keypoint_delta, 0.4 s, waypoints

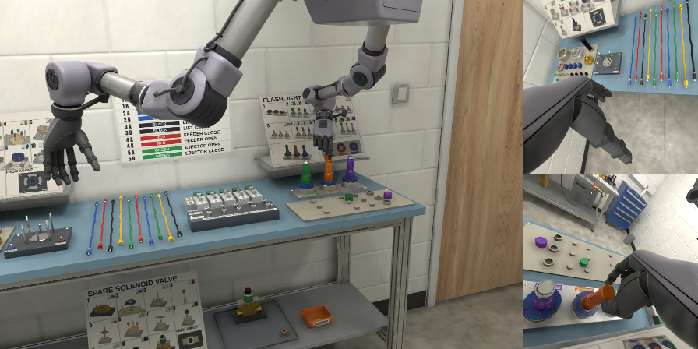R 244 393 1601, 1 100 0, -15 0 -99, 13, tips 13 26 124, 22 64 125, 5 44 71, -11 40 63, -27 38 56. L -431 261 963, 32 93 -19, 78 -37 -51, 96, tips 15 12 123, 26 -105 124, 5 -106 125, -16 -106 122, -40 -102 103. Base. Camera 1402, -1 28 96, 100 3 0

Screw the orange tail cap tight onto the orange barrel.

R504500503510500478486500522t503512497i499488496m500500496r500500496l500500497 L500500500 B500500500
